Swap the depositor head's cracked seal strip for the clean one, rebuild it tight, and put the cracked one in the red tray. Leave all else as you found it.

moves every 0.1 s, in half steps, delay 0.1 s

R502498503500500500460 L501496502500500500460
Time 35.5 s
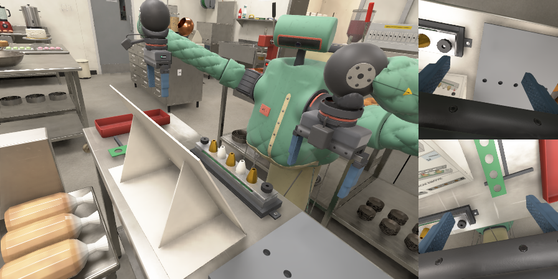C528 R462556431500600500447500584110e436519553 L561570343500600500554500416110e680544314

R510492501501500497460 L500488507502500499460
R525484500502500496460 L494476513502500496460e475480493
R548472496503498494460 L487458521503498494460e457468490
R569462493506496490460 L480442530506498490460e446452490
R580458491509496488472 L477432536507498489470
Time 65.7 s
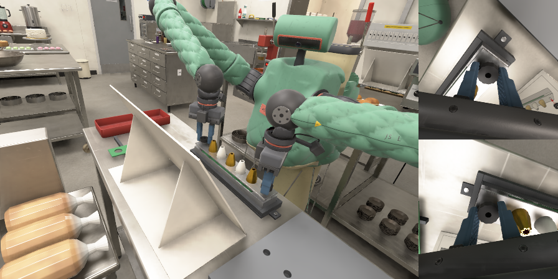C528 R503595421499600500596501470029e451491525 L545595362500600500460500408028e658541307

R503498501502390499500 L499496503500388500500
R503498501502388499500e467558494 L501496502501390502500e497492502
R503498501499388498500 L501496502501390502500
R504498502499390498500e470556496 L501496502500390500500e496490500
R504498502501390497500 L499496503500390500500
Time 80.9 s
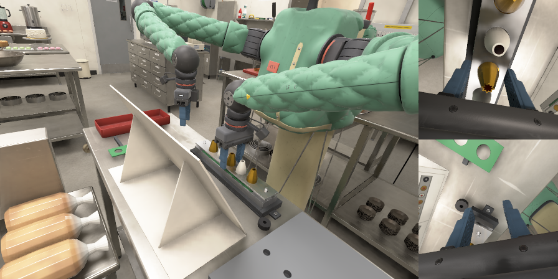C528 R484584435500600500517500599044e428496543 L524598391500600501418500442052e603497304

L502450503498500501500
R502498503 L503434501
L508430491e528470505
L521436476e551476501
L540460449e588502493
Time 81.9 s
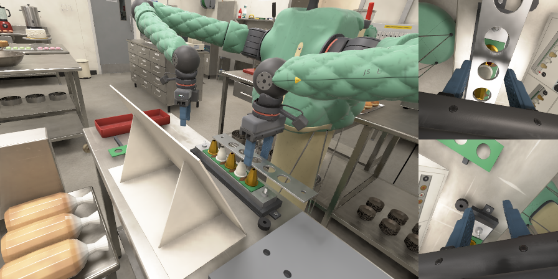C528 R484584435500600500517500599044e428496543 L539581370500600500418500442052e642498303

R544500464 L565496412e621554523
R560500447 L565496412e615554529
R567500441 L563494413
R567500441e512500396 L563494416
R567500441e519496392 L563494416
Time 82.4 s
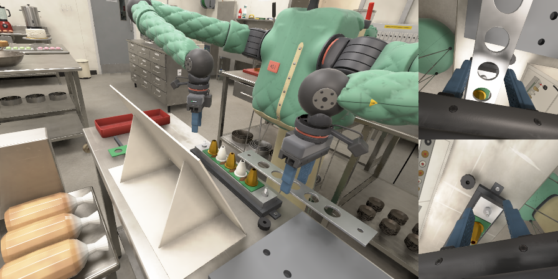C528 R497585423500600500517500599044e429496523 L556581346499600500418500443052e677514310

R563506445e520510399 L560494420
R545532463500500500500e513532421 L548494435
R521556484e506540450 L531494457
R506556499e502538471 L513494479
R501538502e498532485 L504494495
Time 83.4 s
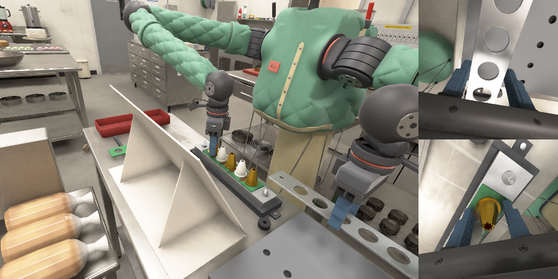C528 R511598410500600500517500599044e432502500 L571581326500600500418500442052e697527321

R499498503
hold
hold
R501498502498500501494
hold
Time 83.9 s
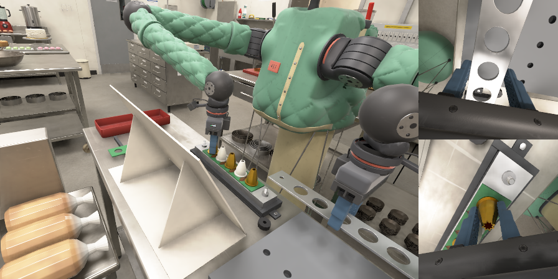C528 R511597410500600500517500599028e432502500 L571582326500600500418500442052e697527320

R502498503500500500500
hold
hold
R499478503
R498460501500496500500
R485456497498478501500
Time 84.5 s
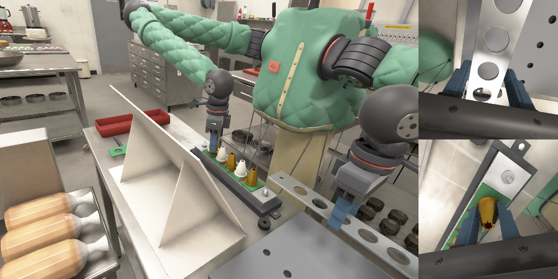C528 R511595410500600500517500599028e432501501 L571582326500600500418500442052e697527320

R467464491498454501500
R450482485500432500500e496500516
R441502481500420500500e495512512
R446532482500424500500e495528503
R457560485500438500500
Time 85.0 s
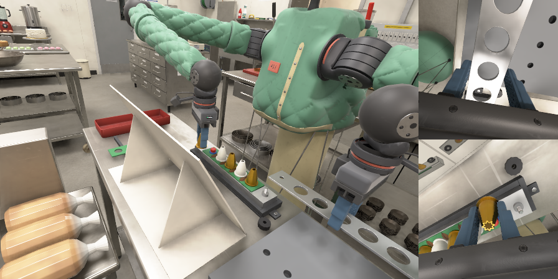C528 R499591406500600500462500593028e431499506 L571581326500600500418500442052e697527320

R475570493498464501500
R491564500498486501500
R500546504
R502526503500500500516 L502492503
R501510502
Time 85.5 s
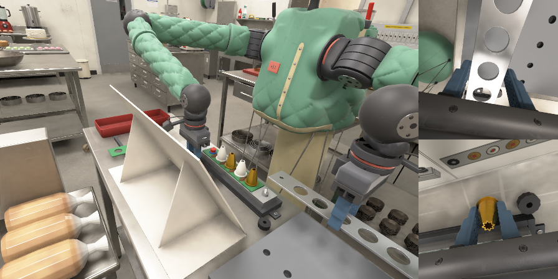C528 R494607404500600500442500581028e430509505 L571581326500600500418500442052e697527321

R501500502
hold
hold
hold
R501474502
R505450501498504501500
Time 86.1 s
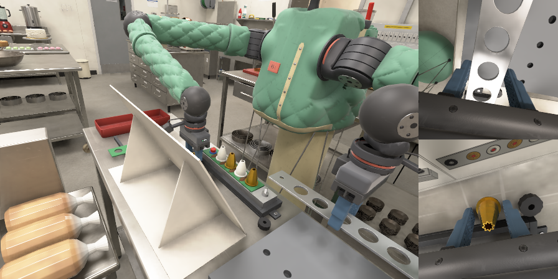C528 R495608404500600500442500582044e430510505 L571581326500600500418500442052e697527321

R521426500498522501500e507458492
R540418498500544500500e512454477
R561434493500566500500e517464458
R576460491500582500500e520480442
R577492490500578500500e521498435
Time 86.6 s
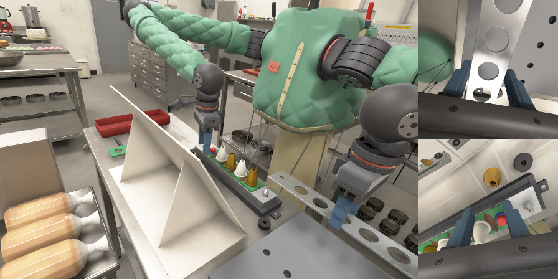C528 R505590403499600499478501597044e432500502 L571581326500600500419500442052e697527321

R569520493502564499500e521516433
R546536497499538498500e515526450
R521536500499514498479e504530475
R506524503
hold
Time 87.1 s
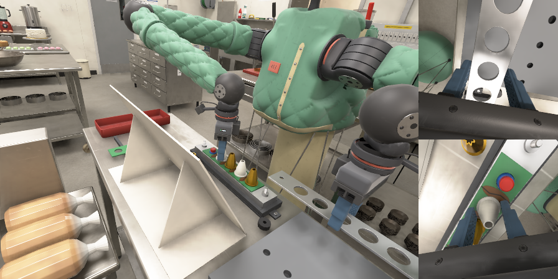C528 R517597401500600500517500599029e436502489 L571581326500600500418500442052e697527320

hold
hold
R501500502498500501495
hold
hold
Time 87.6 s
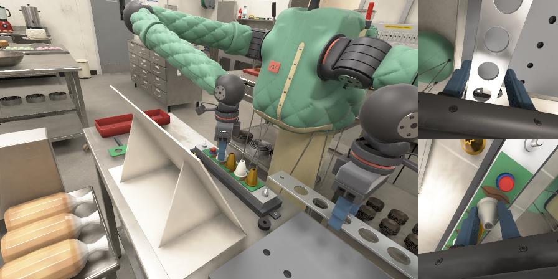C528 R517597401500600500517500599028e436502489 L571581326500600500418500442052e697527320

R499482503
R498462501500496500500
R485456495500476500500
R470464487500452500500
R453484478500430500500
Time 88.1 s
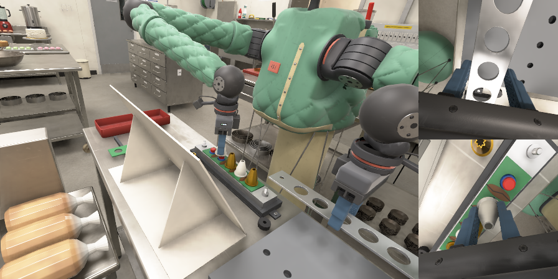C528 R515591400500600500505500600028e436499490 L571581326500600500418500442052e697527320

R443502473500418500500e496516505
R447532475500424500500e499528494
R460558482500438500500
R478570490500462500500
R495562499
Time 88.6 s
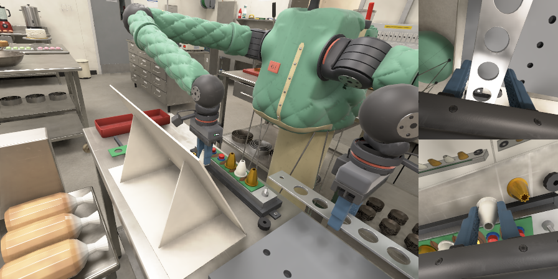C528 R502599393501600501444500583028e434505493 L571581326500600500418500442052e697527320

R499544503499498503500
R500528504498500501516
R502510503
hold
hold
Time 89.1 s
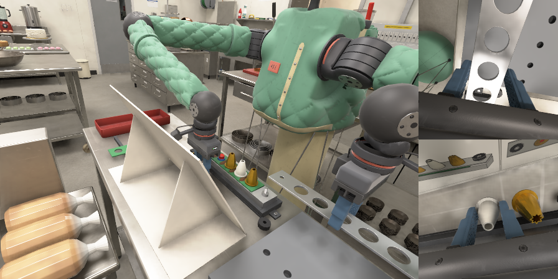C528 R502608393500600500442500581044e434511491 L571581326500600500418500442052e697527321

hold
hold
R501474502
R504450502500504500500
R520428502501522502500
R539418500501544502500e513452479
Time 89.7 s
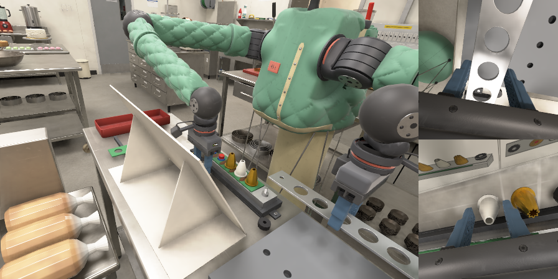C528 R502603393500600500443500582044e434509492 L571581326500600500418500442052e697527321

R559434499500566500500e520458463
R572456498500582500500
R573492499500576500500
R566520499500562500500
R546536499499540498500
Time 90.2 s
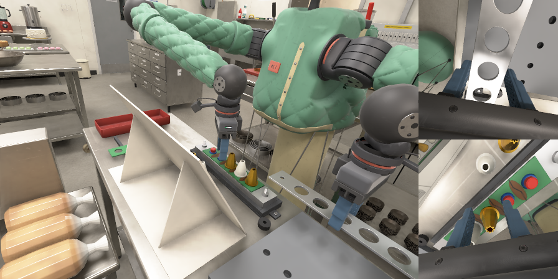C528 R518590392500600500499500600044e439499483 L571581326500600500418500442052e697527320

R521536500499516498479
R506524503
R502508503
hold
hold
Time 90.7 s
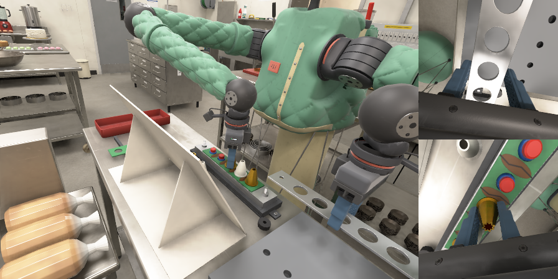C528 R524598391500600500517500599028e440504478 L571581326500600500418500442052e697527320

hold
hold
hold
R499480503498500501500
R498460501498496501500
R487454494500478500500e502476503
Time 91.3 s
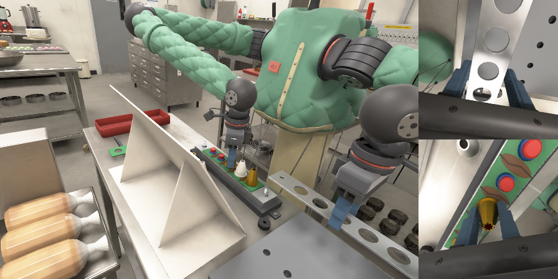C528 R524596391500600500517500599028e440503478 L571581326500600500418500442052e697527320

R475460484500456500500
R459478473500432500500
R450504469501418502500
R454534471498424501500
R463560475498436501500
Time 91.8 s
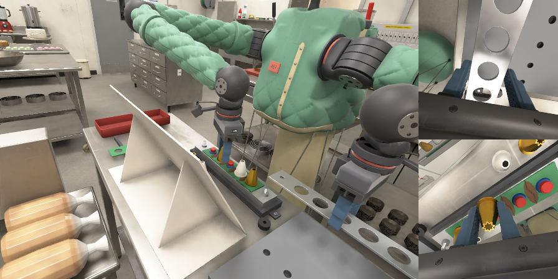C528 R516590386500600500469500595028e440501481 L571581326500600500418500442052e697527320

R480570486498464501500e504548479
R495564496500488500500e508540477
R501546502
R500526504498500501516
R500510504
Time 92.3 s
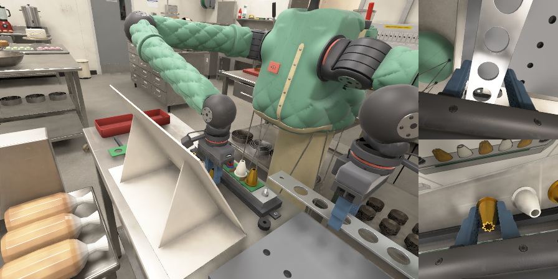C528 R511607381500600500442500582028e439512478 L571582326500600500418500442052e697528321

hold
hold
hold
hold
R500474504
R504448502500504500500
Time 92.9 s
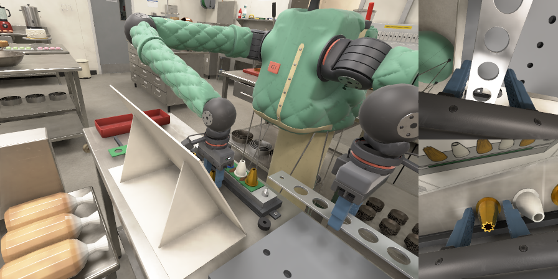C528 R511608382500600500442500582044e439512478 L571581326500600500418500442052e697527320

R518426503500522500500
R537418504500544500500
R556432505500568500500e520462470
R569456504500584500500e526470457
R568492502500578500500
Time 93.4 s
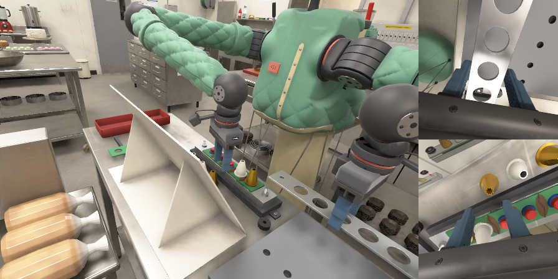C528 R518591382499600500470500595044e441502477 L571581326500600500418500442052e697527321

R561522502499564498500
R540536502499536498500
R517536502500512500479
R505522504
R502506503
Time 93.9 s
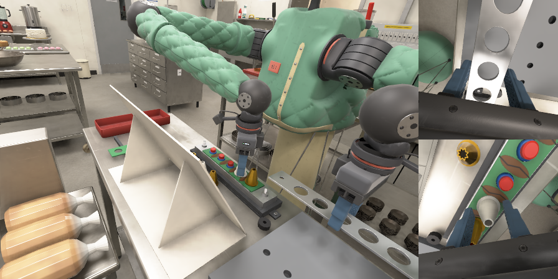C528 R531597382500600500517500599044e446504468 L571581326500600500418500442052e697527320

hold
hold
hold
R499496503500500500495
hold
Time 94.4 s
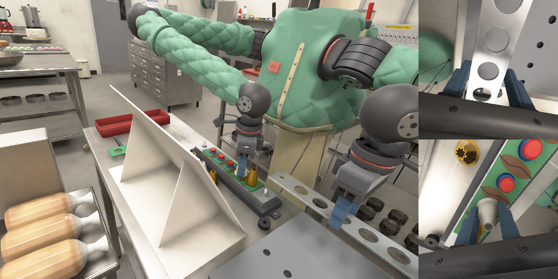C528 R531598382499600500517500599028e446505468 L571581326500600500418500442052e697527320

hold
R502498503
hold
R501494502
R501480502
R499462503499498498500
R490454494499480498500
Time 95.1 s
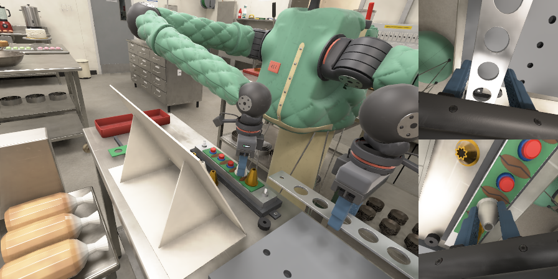C528 R531596382500600500517500599028e446504468 L571581326500600500418500442052e697527320

R477462481500458500500
R465480467500436500500e503504494
R457500460500418500500e500520493
R459532464498422501500e502538487
R464560470498434501500
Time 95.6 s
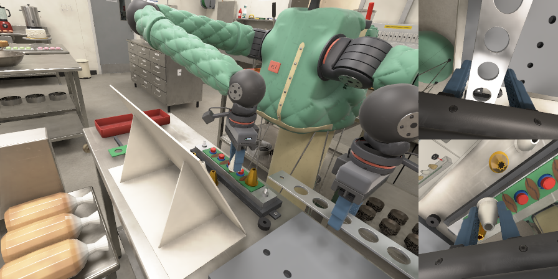C528 R524590375501600500471500596028e445502470 L571581326500600500418500442052e697527320

R480568481498460501500
R494566494498484501500
R501550502
R500528504500500500516
R500510504
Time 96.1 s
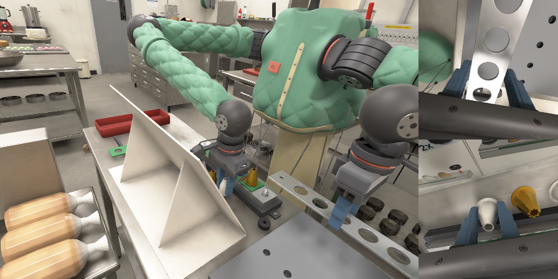C528 R519606370500600500442500581028e445514467 L571581326500600500418500442052e697527320

hold
hold
hold
hold
R499474503
R502450503498504501500
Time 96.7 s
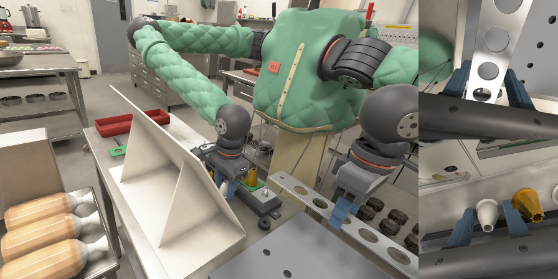C528 R519608371500600500442500582044e445515467 L571581326500600500418500442052e697527320

R517428506500522500500
R534416508500544500500e514456485
R552430510500568500500e519456477
R563458513500584500500
R566492511500580500500
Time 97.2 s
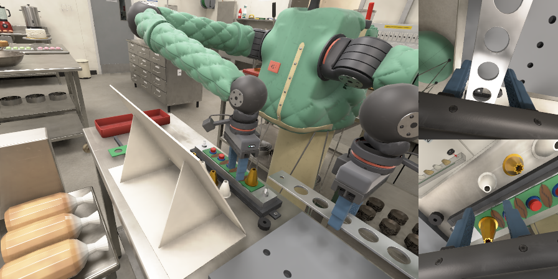C528 R527590372500600499479501598044e447504466 L571581326500600500418500442052e697527320

R559522506500562500500
R540536505499538498500
R516536504499512498479
R504522502
hold
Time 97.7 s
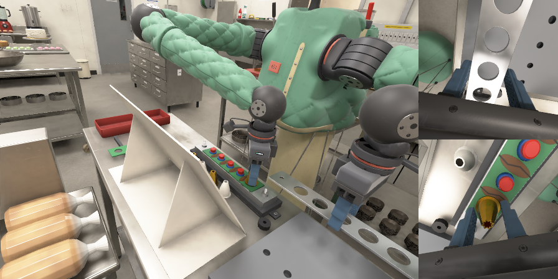C528 R537597373500600499517500599029e452505459 L571581326500600500418500442052e697527320

hold
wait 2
R500500504500500500500
hold
hold
R501480502
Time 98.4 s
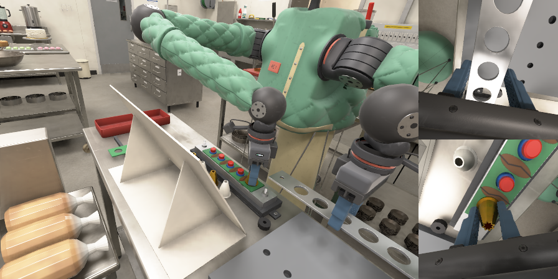C528 R537597373500600500517500599028e452506459 L571581326500600500418500442052e697527320

R498460501500496500500
R490456490500476500500
R479462475500454500500
R467480462500432500500e507506489
R460502454501418502500
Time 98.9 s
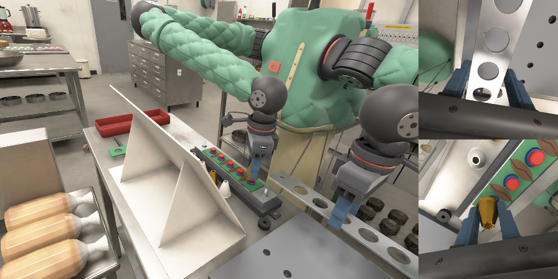C528 R535590370500600500499500600028e452503460 L571581326500600500418500442052e697527320

R462534457498424501500
R471560466498438501500
R483570482498462501500
R495562496
R502546503
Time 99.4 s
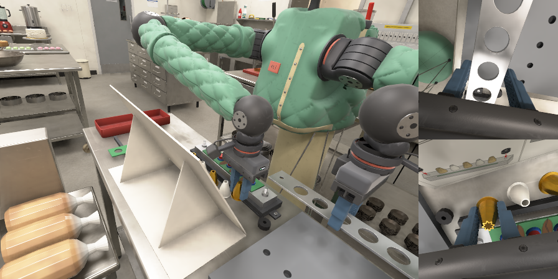C528 R526601359500600500443500582028e453512457 L571581326500600500418500442052e697527320

R502524503500500500516
R500510504
hold
hold
hold
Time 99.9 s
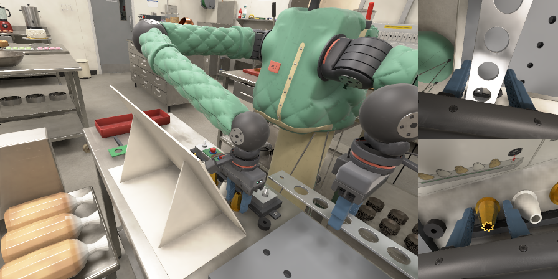C528 R526608359500600500442500582044e453516456 L571581326500600500418500442052e697527320

hold
R501476502
R502454503500502500518
R500432512498512501500
R499422522498528501500e495456512
R499438542500554500500e488460523
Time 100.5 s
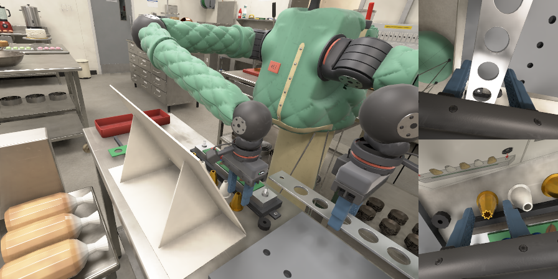C528 R526600360500600500445500584044e452511458 L571581326500600500418500442052e697527320

R497464559500578500500e481476532
R495482567500590500500e479484535
R495488567502594499500e480484534
R495492567501594497500e480486537
R496492569500594500500
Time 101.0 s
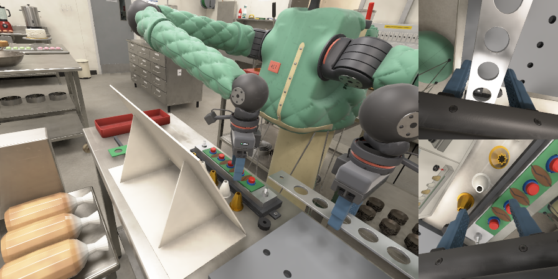C528 R525590374500600500512500599062e447502468 L571581326500600500418500442052e697527320

R498494568500592500500
R497502564500586500500
R496526546500560500500
R500548523500530500500
R500544509502512499500
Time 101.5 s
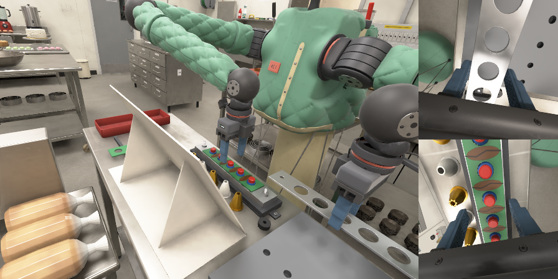C528 R524592391500600499578501562062e441499478 L571581326500600500418500442052e697527320

R499526503
R501512502
R502502503498500501460
R502496503498500501460e503498494
R500496504500500500460
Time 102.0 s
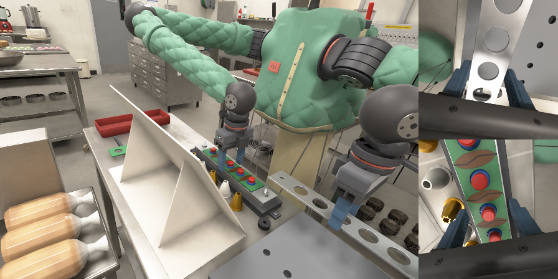C528 R524600391500600500582500558062e441504477 L571581326500600500418500442052e697527320

R501498502500500500460
R501498502500500500490
R501498502500500500490
R500498504500500500490
hold
hold
R501498502
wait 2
R501476502
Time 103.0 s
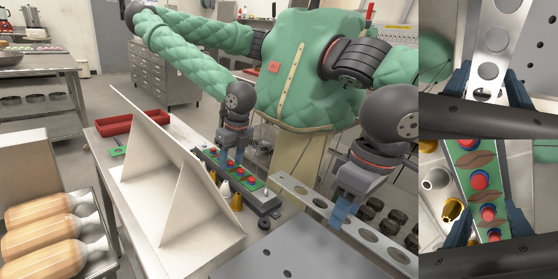C528 R524599391500600500582500558051e441503477 L571581326500600500418500442052e697527320

R500454504500498500500
R492440514500494500500
R479440528500488500500
R459462553500476500500
R441486575500466500500e465496587
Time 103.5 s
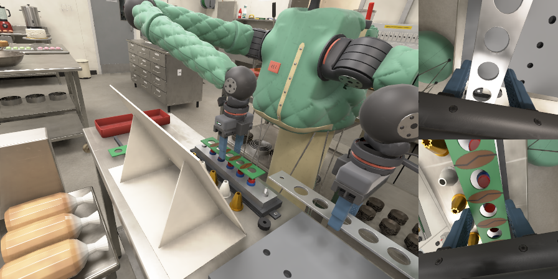C528 R522589394500600500579500562051e439497483 L571581326500600500418500442052e697527320

R434496586502462499500e464498599
R431496588502460499500e467504604
R432498587500460500500e470510609
R432498587500460500500e477506610
R433498589501460502500
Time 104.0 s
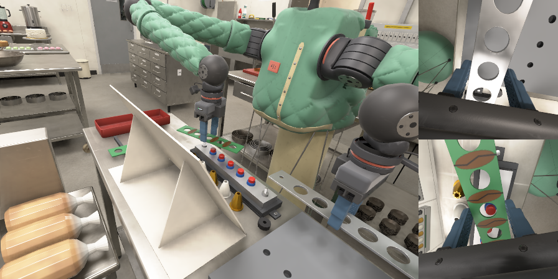C528 R504587415500600500553500585051e430496512 L571581326500600500418500442052e697527321

R434496586501460502500
R432496587500460500500
R431496588500460500500e502506616
R432498587501460502500e507502613
R433498584501462502500e511512611
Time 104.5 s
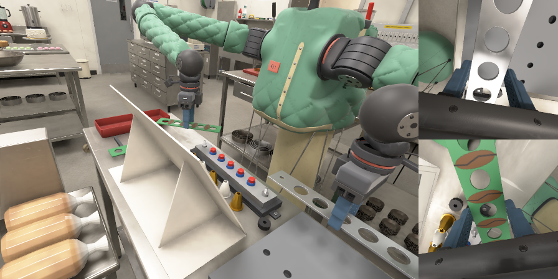C528 R485587439500600499516501599051e428497546 L571581326500600500418500442052e697527321

R435498583502462499500e515516611
R434498586502460499500e522512612
R432498587500460500500e529514608
R432496587501460502500e533516606
R432496587501460502500e537516601
